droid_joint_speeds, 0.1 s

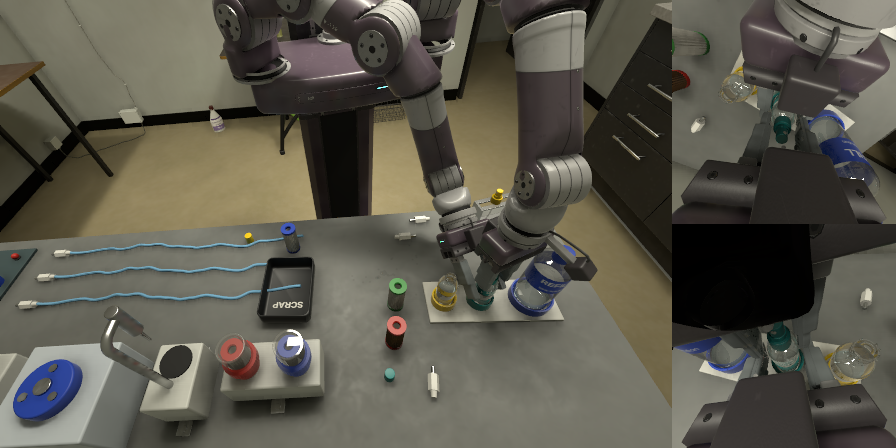R joints -46 70 31 56 53 -40 -24, 550 154 55, 83 12 -55, 15 -99 2, 47. L joints -4 55 24 62 1 39 -165, 552 156 97, 0 -1 -100, -22 98 -1, 34. Torso joints 798. Base. Camera 793 -141 596, -66 7 -75, 19 98 -7

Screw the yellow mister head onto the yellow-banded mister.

[0.00, 0.00, 0.00, 0.00, 0.00, 0.00, 0.00, 0.50, 0.00, -0.04, 0.00, 0.03, 0.00, 0.02, 0.00, 0.64, 0.000, 0.000, 0.000, 0.00]
